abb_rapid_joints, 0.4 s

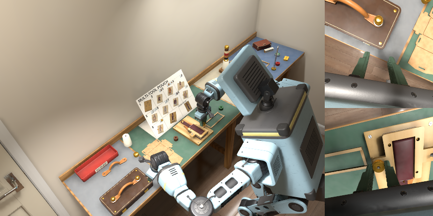R joints 116 23 -97 96 -92 83 -97, 503 -76 863, 0 0 -100, 18 98 0, 25. L joints 98 76 -67 104 -103 77 28, 531 453 931, 35 1 -94, 0 -100 0, 41. Torso joints 394. Base. Camera -91 1047 2213, 46 -57 -68, -83 -55 -11
T_ROB_R: MoveAbsJ [115.9,23.4,-96.6,95.7,-92.4,83.1,-97.1], vmax, fine, tool0;
T_ROB_R: g_MoveTo 24.6;
T_ROB_L: MoveAbsJ [98.5,75.6,-67.0,104.4,-103.4,77.2,28.5], vmax, fine, tool0;
T_ROB_L: g_MoveTo 40.8;
Set_torso [393.6];
Set_base [0.0,0.0,0.0];

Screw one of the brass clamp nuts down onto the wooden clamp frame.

T_ROB_R: MoveAbsJ [115.8,23.1,-96.3,95.7,-92.5,83.5,-45.1], vmax, fine, tool0;
T_ROB_R: g_MoveTo 18.7;
T_ROB_L: MoveAbsJ [98.5,75.7,-66.9,104.3,-103.3,77.2,28.4], vmax, fine, tool0;
Set_base [0.0,0.1,0.0];
